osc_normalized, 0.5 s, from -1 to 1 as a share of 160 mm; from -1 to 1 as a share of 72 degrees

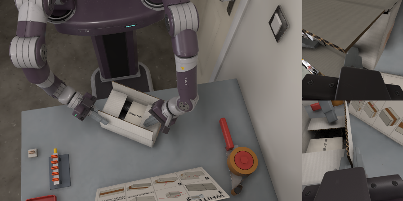R 453 -80 111, 56 73 -39, 83 -54 16, 7. L 490 78 109, -4 -60 -80, 62 61 -49, 0. Base. Camera 895 4 1205, -41 9 -91, 18 98 1

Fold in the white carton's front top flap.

[-0.029, 0.017, -0.008, -0.148, -0.229, 0.001, 0.90, 0.039, 0.258, 0.140, 0.003, 0.013, 0.022, 1.00, 0.000, 0.000, 0.000]
